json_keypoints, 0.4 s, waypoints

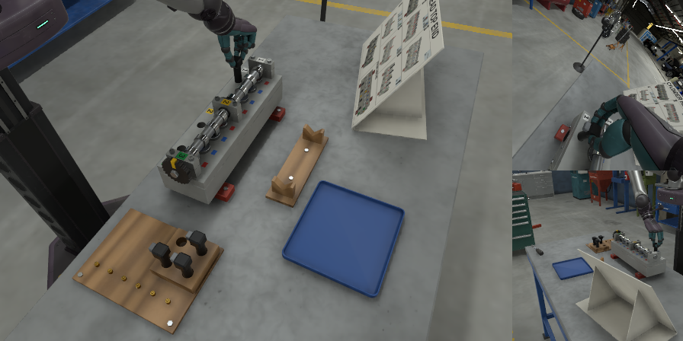R 461 351 1030, 0 2 -100, 3 100 2, 20, tips 14 28 124, 23 64 125, 6 64 125, -10 43 56, -22 42 51. Base. Camera 909 -358 1568, -33 56 -76, 89 45 -5
{"arm": {"points": [461.0, 348.2, 1149.8, 460.3, 330.6, 1029.4, 461.6, 371.1, 1030.3], "thumb": [13.8, 28.4, 124.2], "index": [23.3, 63.7, 125.1], "middle": [6.4, 64.0, 125.0], "ring": [-9.9, 43.1, 55.6], "little": [-21.8, 41.7, 50.5]}, "base": [0.0, 0.0, 0.000]}

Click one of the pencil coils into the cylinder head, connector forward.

{"arm": {"points": [461.3, 347.9, 1145.8, 460.9, 337.7, 1025.5, 461.8, 363.5, 1026.1], "thumb": [16.8, 51.4, 117.1], "index": [21.6, 53.4, 121.4], "middle": [5.4, 52.4, 120.1], "ring": [-10.1, 43.3, 55.4], "little": [-21.2, 40.8, 51.1]}}
